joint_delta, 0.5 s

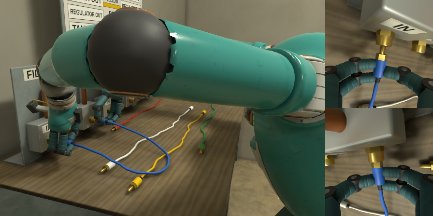R joints 127 44 -89 84 -79 56 -17, 605 51 52, 20 39 -90, -9 -91 -41, 8, tips 0 -13 128, 12 12 130, -12 11 130. L joints 118 84 -90 99 -70 54 -44, 594 230 51, 25 -38 -89, 12 -90 42, 8, tips 0 14 129, 12 -12 131, -12 -11 130. Torso joints 340. Base. Camera 163 751 325, 31 -91 -26, -94 -33 1

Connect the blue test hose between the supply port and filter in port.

R499497499501501500501492t500521485i500480488m500481487 L497472510441536536455492t500478484i500520488m500518488 B500500500
